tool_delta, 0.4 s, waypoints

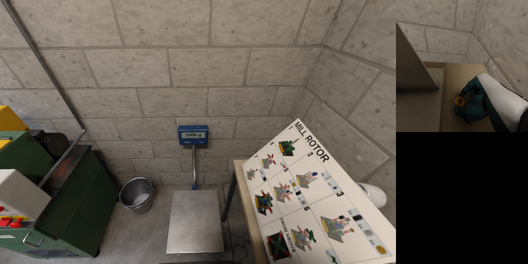R 510 668 390, -39 91 17, 41 0 91, 9, tips 15 29 124, 16 63 125, 7 44 67, -10 41 59, -21 40 54. Base. Camera 696, 0 65 76, 100 0 0

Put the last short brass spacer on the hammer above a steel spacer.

R504500493500500500491t500503499i500497499m500500501r500501501l500500501 B500500500
